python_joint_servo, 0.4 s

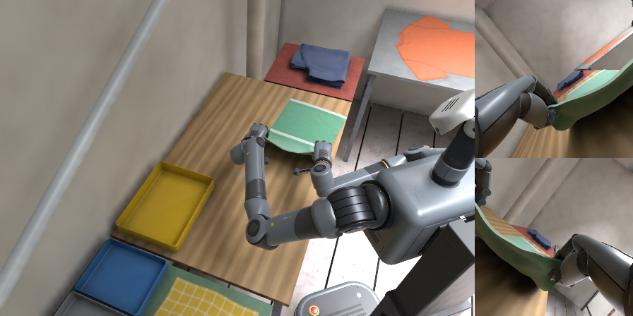R joints 45 11 -84 86 -20 -113 111, 529 31 122, 50 -30 -81, 69 -42 59, 0, tips 13 38 124, 24 49 125, 6 54 128, -13 48 121. L joints 19 40 -17 89 89 -33 -48, 676 206 123, 44 -39 -81, -60 54 -59, 0, tips 16 -43 121, 24 -55 124, 6 -55 124, -13 -49 121. Torso joints 710. Base. Camera -326 643 1234, 63 -20 -75, -31 -95 0
right.servo_j([0.794, 0.184, -1.472, 1.493, -0.350, -1.974, 1.944])
right.gripper.move(0.000)
right.move_thumb(0.013, 0.038, 0.124)
right.move_index(0.024, 0.049, 0.125)
right.move_middle(0.006, 0.054, 0.128)
right.move_ring(-0.013, 0.048, 0.121)
left.servo_j([0.325, 0.695, -0.289, 1.554, 1.556, -0.574, -0.841])
left.gripper.move(0.000)
left.move_thumb(0.016, -0.043, 0.121)
left.move_index(0.024, -0.055, 0.124)
left.move_middle(0.006, -0.055, 0.124)
left.move_ring(-0.013, -0.049, 0.121)
torso.move(0.710)
base.move(0.000, 0.000, 0.000)

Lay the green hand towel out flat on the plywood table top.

right.servo_j([0.744, 0.095, -1.523, 1.394, -0.375, -1.978, 2.001])
right.move_thumb(0.022, 0.078, 0.101)
right.move_index(0.022, 0.027, 0.113)
right.move_middle(0.006, 0.035, 0.118)
right.move_ring(-0.012, 0.048, 0.120)
left.servo_j([0.233, 0.685, -0.231, 1.551, 1.648, -0.601, -0.989])
left.move_thumb(0.022, -0.075, 0.103)
left.move_index(0.022, -0.033, 0.113)
left.move_middle(0.006, -0.044, 0.119)
